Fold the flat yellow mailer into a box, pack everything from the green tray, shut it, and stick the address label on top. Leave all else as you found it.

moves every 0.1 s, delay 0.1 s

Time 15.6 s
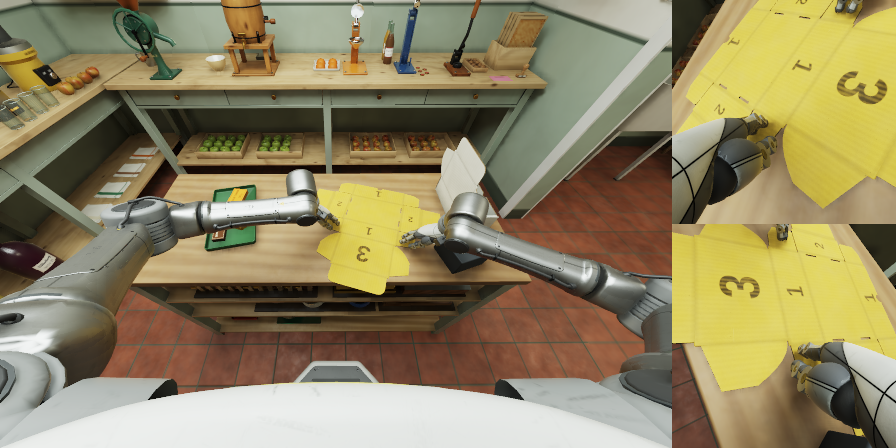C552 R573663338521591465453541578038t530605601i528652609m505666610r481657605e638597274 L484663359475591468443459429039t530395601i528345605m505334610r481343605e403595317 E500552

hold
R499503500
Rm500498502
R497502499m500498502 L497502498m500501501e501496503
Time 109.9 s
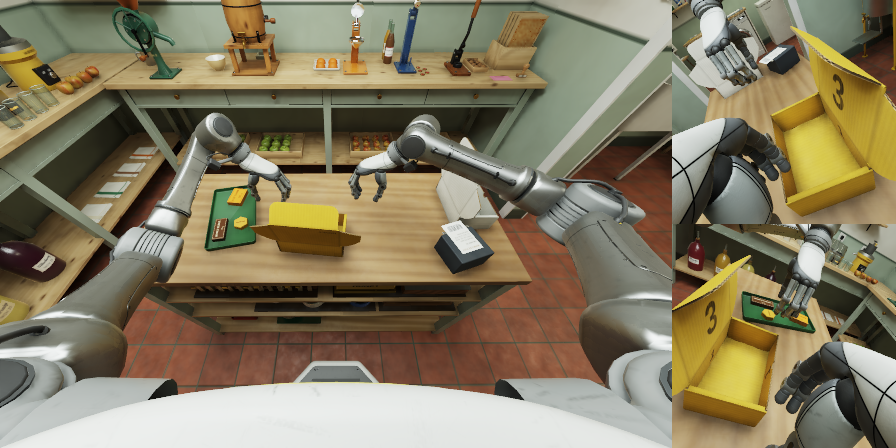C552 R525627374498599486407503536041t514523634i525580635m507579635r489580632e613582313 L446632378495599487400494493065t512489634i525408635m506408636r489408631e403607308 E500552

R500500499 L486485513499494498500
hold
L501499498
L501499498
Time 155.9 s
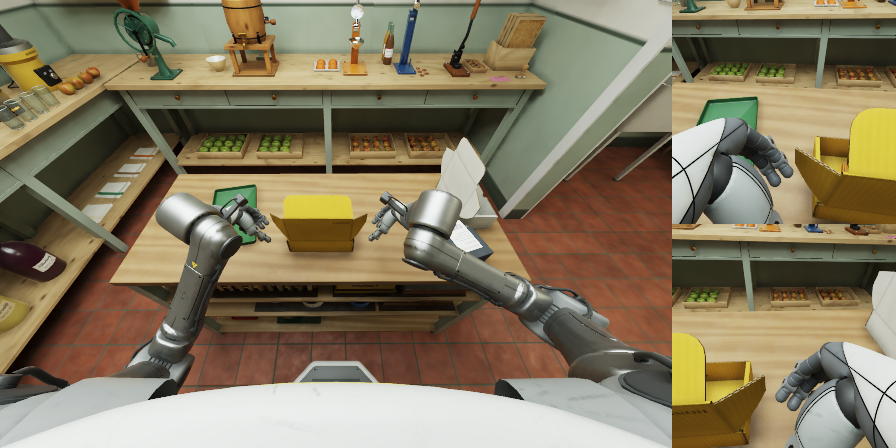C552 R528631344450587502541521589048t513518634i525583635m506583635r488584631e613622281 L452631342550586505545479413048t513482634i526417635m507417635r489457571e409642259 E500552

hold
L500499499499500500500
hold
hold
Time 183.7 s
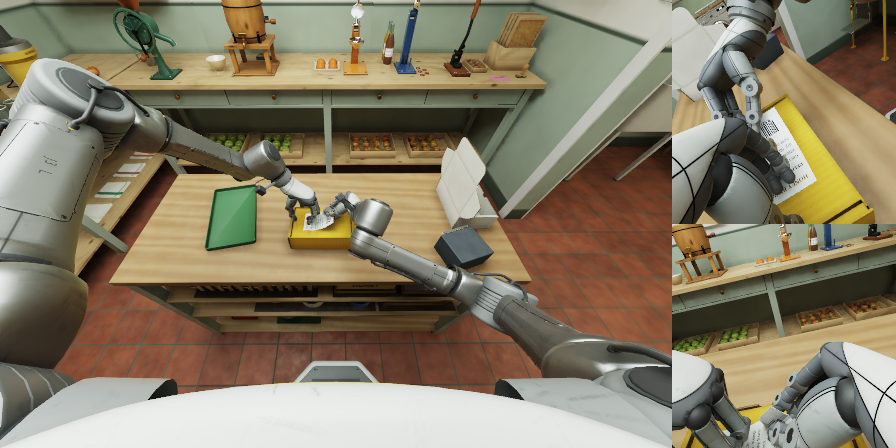C552 R496645372433572517535510593000t517542633i525558636m506553633r488552630e592628290 L472650369487599490401487501029t515472634i526425635m507427635r489457571e408543330 E500552

Rt498491501i499505500m500519502r500510500 Li501499501
Rt500499500i500502500m501516501r500506500 Li501501501m501492503
Rt501504500 Li501502501
Rt501505500 Li500502500
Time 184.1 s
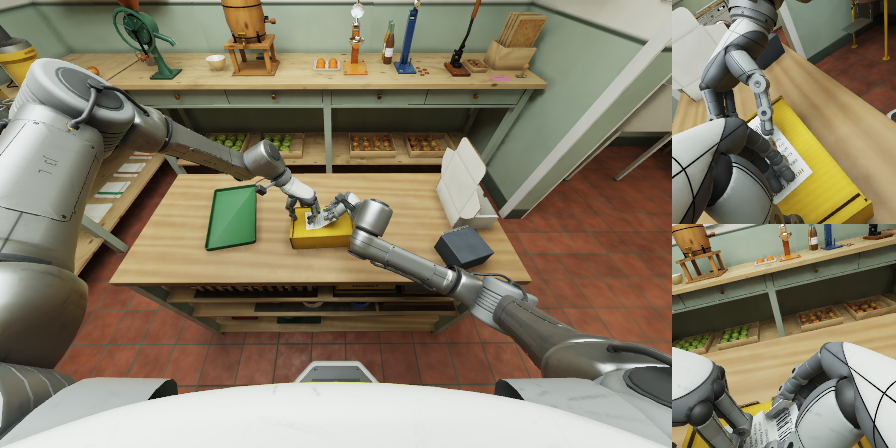C552 R496645372432572517534510593031t515526634i525571635m506575635r488568631e592628290 L472650370487599490401487501032t515472634i526424636m506425635r489457571e408543330 E500552

R503498500m500501500r500501500 Lm501494503
R511496500m500494500 Lm501495503
R521493501m500491500 Li500501500
R526493502m500492500
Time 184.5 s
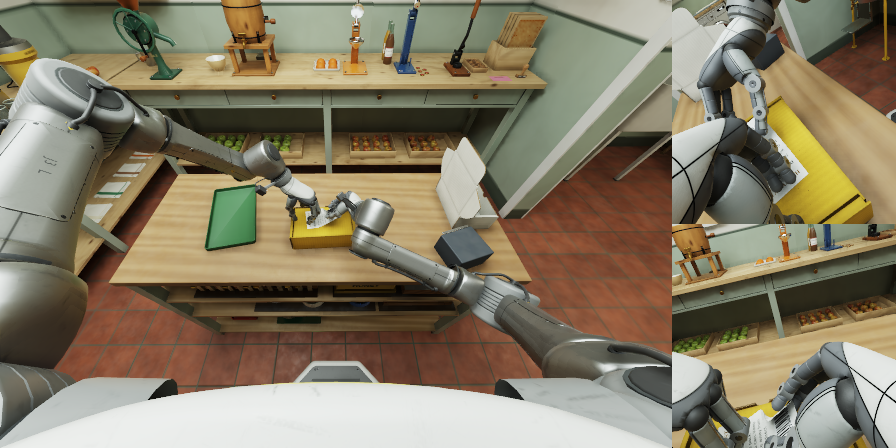C552 R497644372433572517535510593029t515530634i525571635m507580635r488571631e593628290 L472650370487599490401487501031t515472634i526426636m507425635r489457571e408543330 E500552

R527495501e523491496 L498505497m500495503
R527499498e524492493
R526503495e523495488 Li499500500
R525506493e521497485
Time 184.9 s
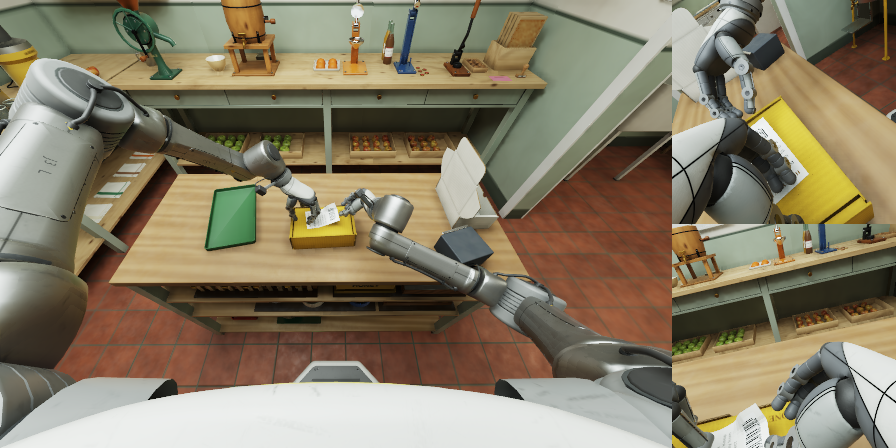C552 R508642373433572518535510593024t515531634i525571635m507571635r488571631e603625287 L472650370487599490401487501030t515472634i526427636m507425635r489457571e408543330 E500552

R526507493e520496484 Lm500495504
R526508493e520496484
R523509493e517497485
R514519495e508503486 Lm500495503
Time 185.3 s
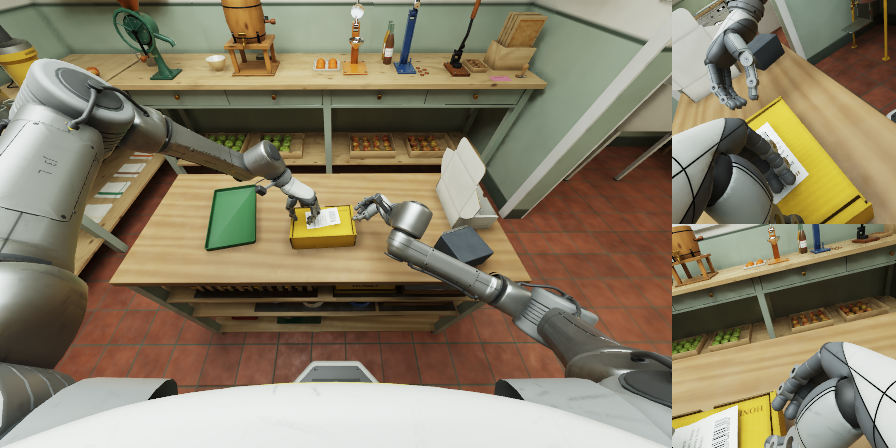C552 R520645370432572518535510593024t515531634i525571635m507571635r488571631e612623280 L472650370487599490401487501030t515472634i525426636m507426636r489457571e407543330 E500552

R504528498e497509488
R493532500e488514492
R489529500e484514495
R491517499e488509497
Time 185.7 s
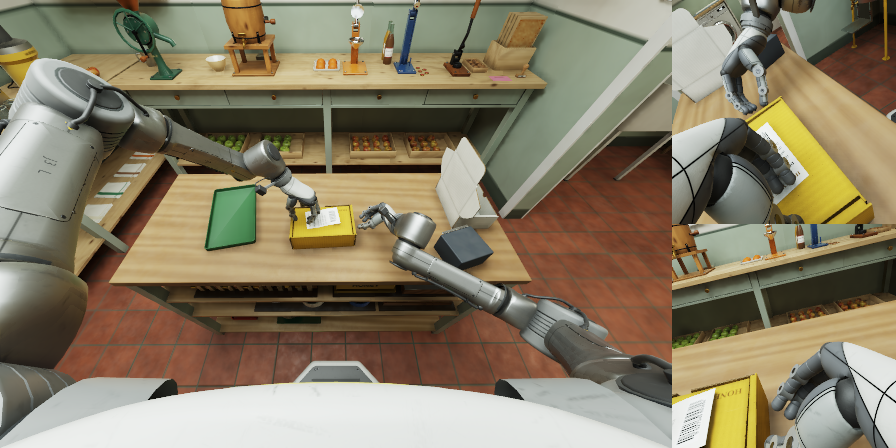C552 R523656369432572517534510593024t515531634i525571635m507571635r488571631e612626275 L472650370487599490401487501029t515472634i525426636m507426636r489457571e407543330 E500552

R496506499t500499500e495503499 Lm500495502
Re497502501
Rt499496501 Lm500494502
L498505499
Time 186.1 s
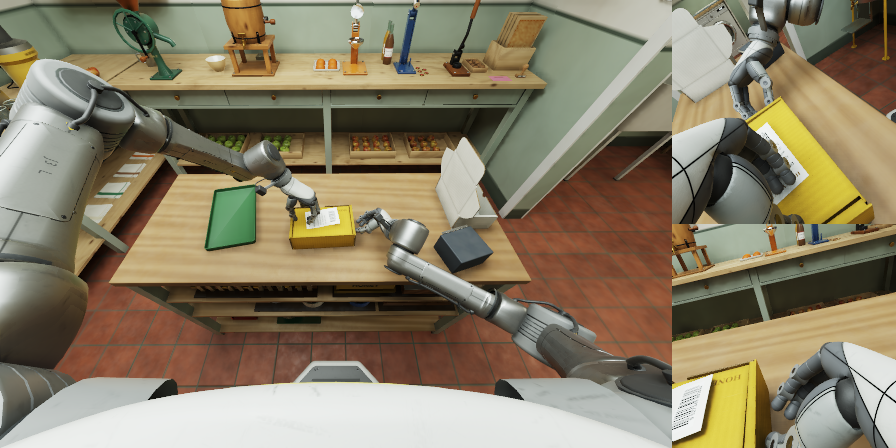C552 R521660369432572517534510593021t516533633i525571635m507571635r488571631e609628274 L472650370487599490401487501029t515472634i525426636m507427635r489457571e407543330 E500552

Rt499495501 L504505503499497503500i501500500
L511505507499495504500
Rt499494501 L517505508500496505500m500492503
Rt499493502 L520504507500498506500i500496501
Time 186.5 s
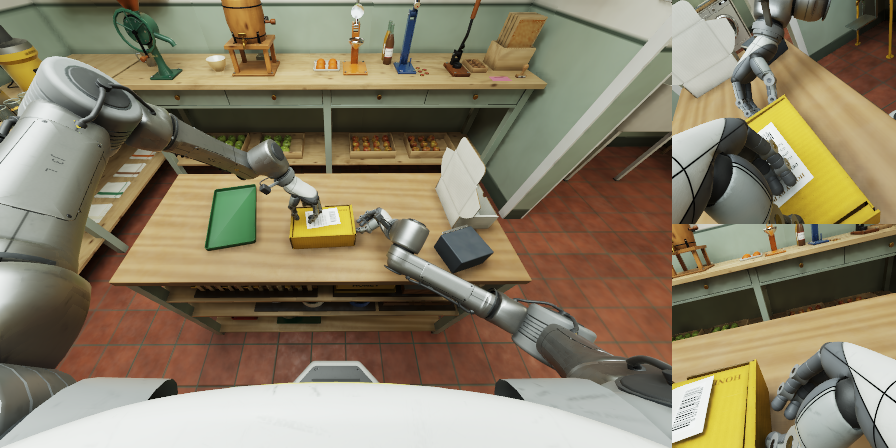C552 R522660369433572517535510593021t516534633i525571635m507571635r488571631e609628274 L475650371485598489401485498026t515472634i526429635m507429634r489457571e411543332 E500552

Rt499493502 L521504505500500506500i500494501m500489504
Rt499492502 L522504503499500506500i500493501m501488504e528507507
L521503502499501505500i501491502m501486505
L521504501500501505500i501490502m501485505
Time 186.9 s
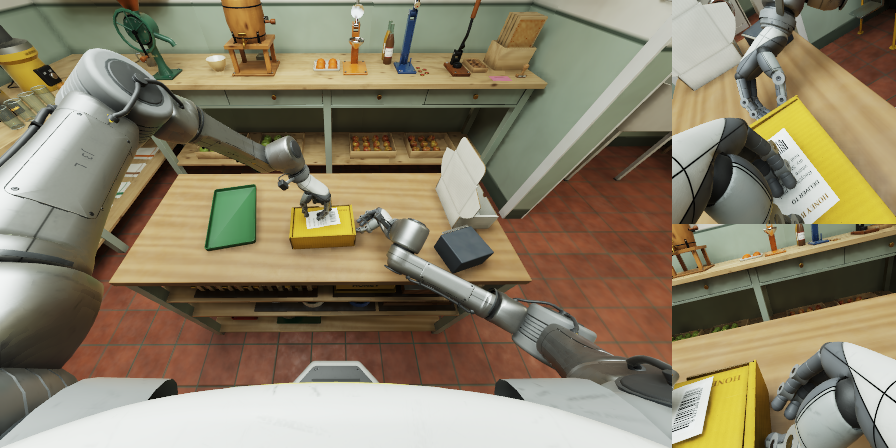C552 R522660369433572517535510593022t516533634i525571635m507571635r488571631e609628274 L483650374478597488403477496024t515472634i525432634m506431634r489457571e422542335 E500552

Rt498491501 L522503501500501505500i502489502m501484505e527509505
L522503501499501506500m501484505e525514504
Rt498491501 L521504502499500506500i501490502m501484504e525514503
Rt498490501 L520504501500500505500m500484504
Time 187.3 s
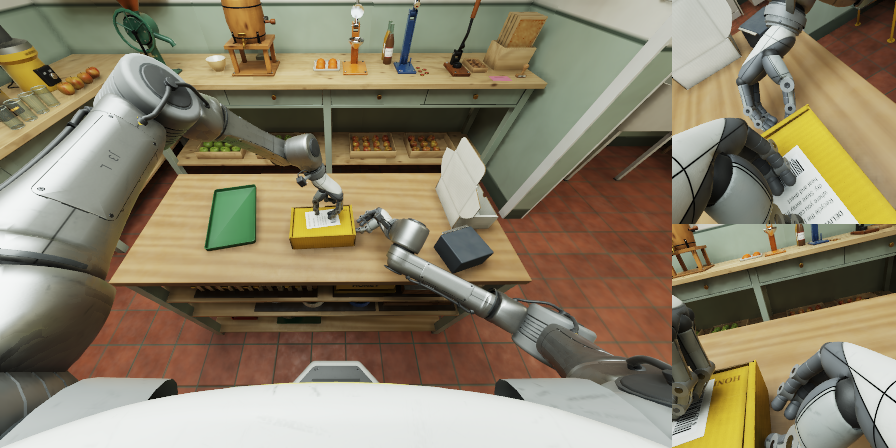C552 R522660369433572517535510593022t516532634i525571635m507571635r488571631e609628274 L491650375472595489404472497027t515472634i525428635m507429635r489457571e432544336 E500552

L513504500500501503500i501490502m500483504
hold
Rt498490502 Lm501483504
Li501490502
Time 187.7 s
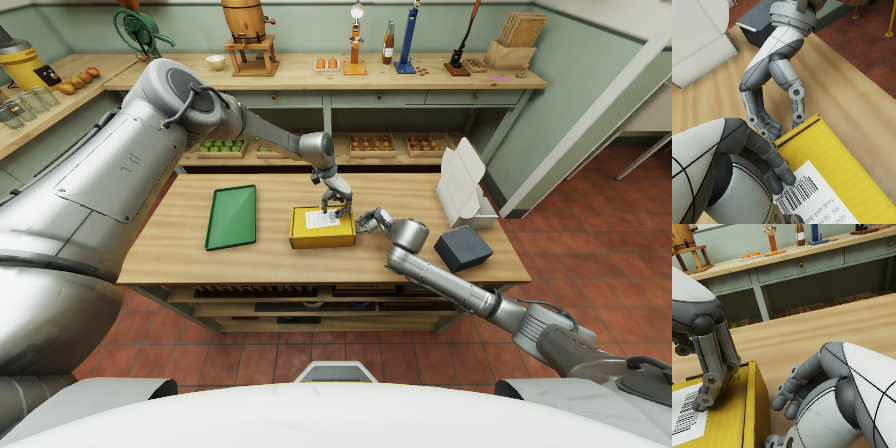C552 R522660369433572518535510593024t515531634i525571635m507571635r488571631e609628274 L497650376467594489406466497028t515472634i525428635m507428635r489457571e438545337 E500552

R497498499t498487501i500502500m500502500r500503500 L499502498
R506489499t497483501i500506500m500506500r500507500 L497488498
R516478499500499500500t496478500i500509500m500509500r500510500 L491474497t500501500i501490501m500484503
R519472499500495495500i500511500m500510500r500510500e527472513 L476470495500498499500t499505500i500497499m500490500
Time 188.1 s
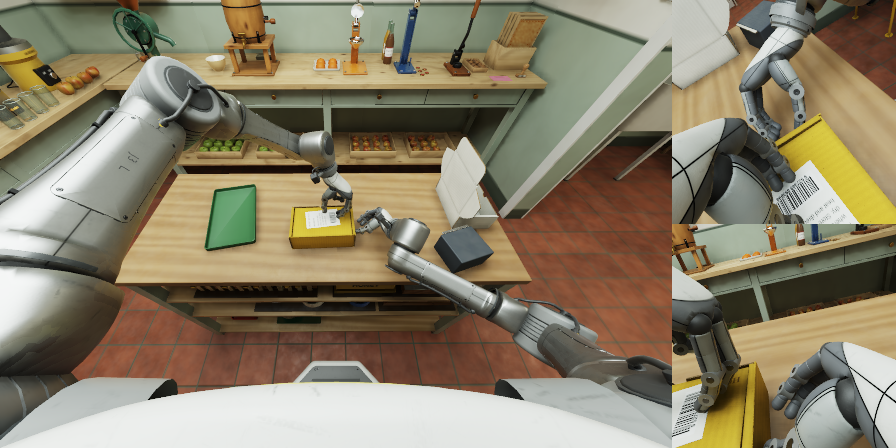C552 R523659369433572517534510593034t514523635i525573635m507573635r488574631e610627273 L497648376467594488406466498036t515472634i526420637m507418638r489457571e438543336 E500552

R515472497500491491500t500500499m500507500e528463523 L462476491500496497500t499508500m499503498
R512473497499489489500t501506499i500504500e526459526 L453482490500495496500t499509500i499499499m500505497
R511474497498488488500t501507500e522459525 L452483491500496495500m500506498
R512474497498487488500e519458524 L453483491500496496500
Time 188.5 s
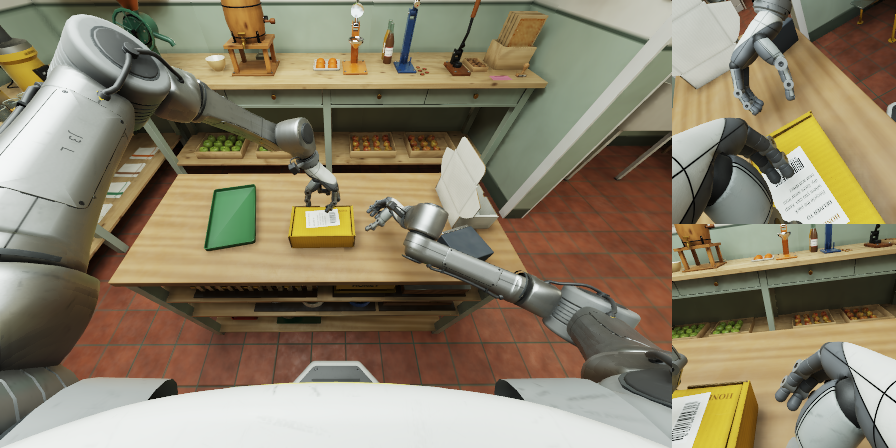C552 R530648368439578510525507596053t513514634i525584635m507583635r488584631e622614280 L484638373471595488405470493047t514479634i526417636m507414637r489457571e423532333 E500552

R513474497498488488500e517458522 L454483491500495496500
R513474496499488488500e514458520 L455483490500495496500
R512473496499488488500 L454483490500496496500
R512474496498488488500 L453483490500496496500
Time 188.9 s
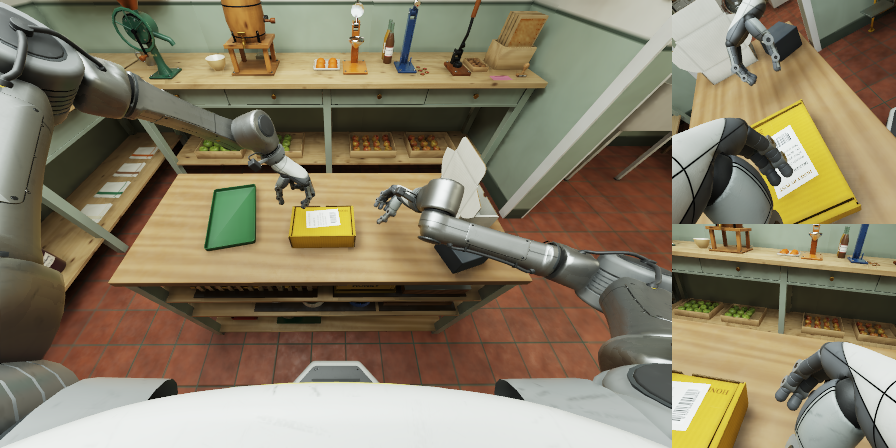C552 R536638367453588499509506599050t513518634i525584635m507583635r488584631e630597288 L465630370478597487404476487049t513482634i525416636m507416636r489457571e402527325 E500552

R512474497498488488500 L454483491500496496500
R511474497498488488500 L455484491500496496500
R511476497499488489500 L458485491500496496500
R507484497499492493500 L473490494500497498500
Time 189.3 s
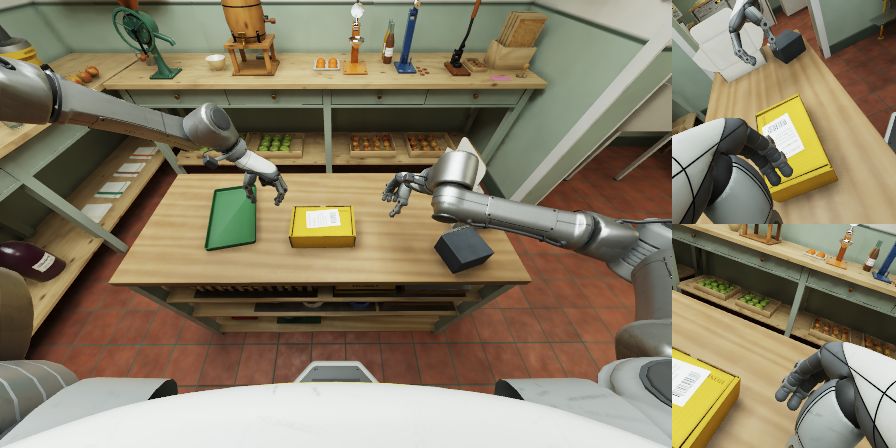C552 R542628365470595490493508599050t513518634i525584635m507584635r488584631e634581294 L446624366485598487403483481049t513482634i525416636m507416636r489457571e385524313 E500552

hold
hold
L502499500
hold
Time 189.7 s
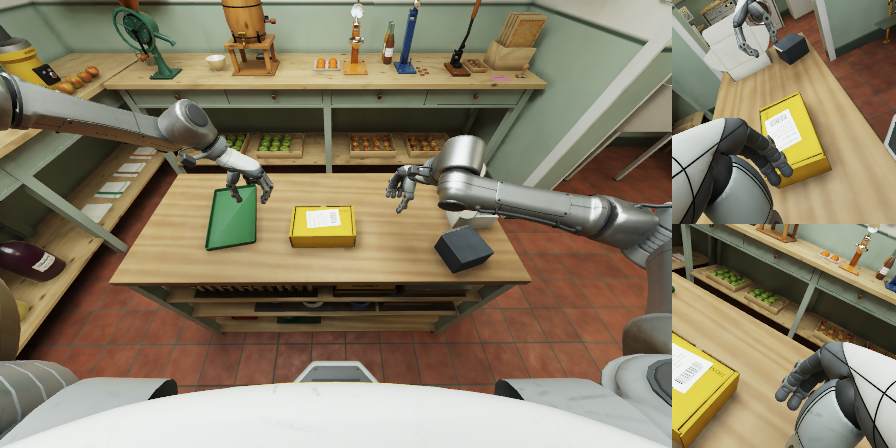C552 R544624365477596487486510599050t513518634i525584635m507584635r488584631e635575296 L439621365487598486404485478049t513482634i525416636m507416636r489457571e380524309 E500552

hold
L499499498
L499499498
hold
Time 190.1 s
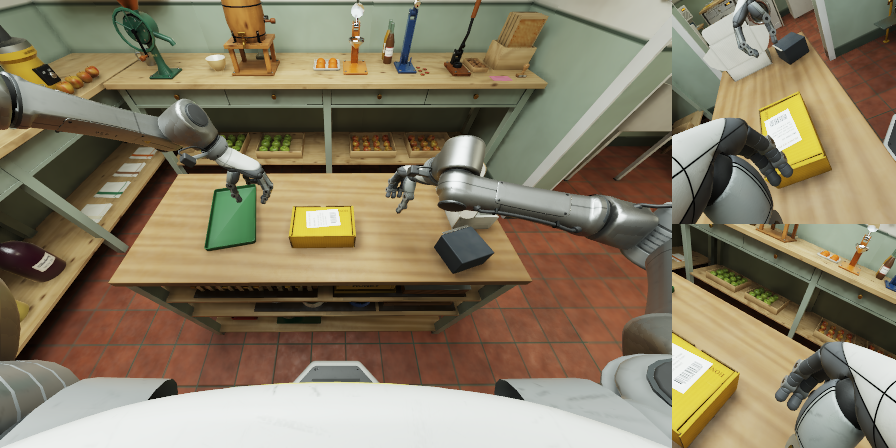C552 R544624365476596487486510599050t513518634i525584635m507584635r488584631e635575295 L439621365487598486404484478049t513482634i525416636m507416636r489457571e380524308 E500552

hold
hold
hold
hold
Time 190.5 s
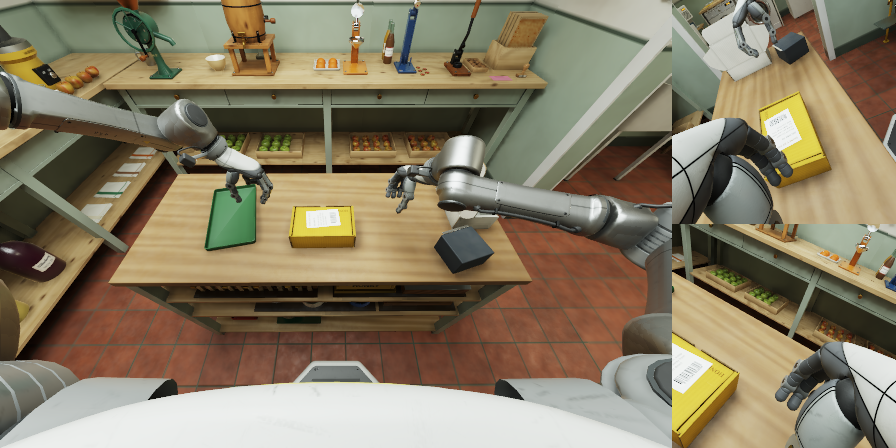C552 R544624365476596487487510599050t513518634i525584635m507584635r488584631e635575295 L439621365487598486404484478049t513482634i525416636m507416636r489457571e379524308 E500552

hold
hold
hold
hold
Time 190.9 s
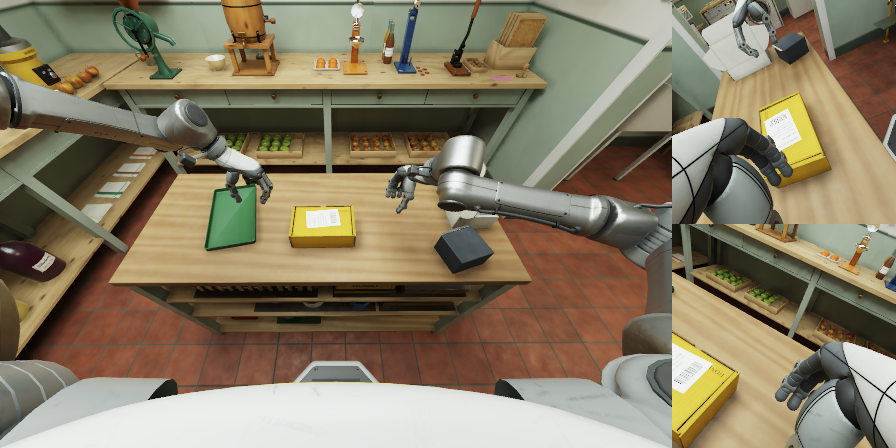C552 R544624365476596487487510599050t513518634i525584635m507584635r488584631e635575295 L439621365487598486404484478049t513482634i525416636m507416636r489457571e380524308 E500552

done
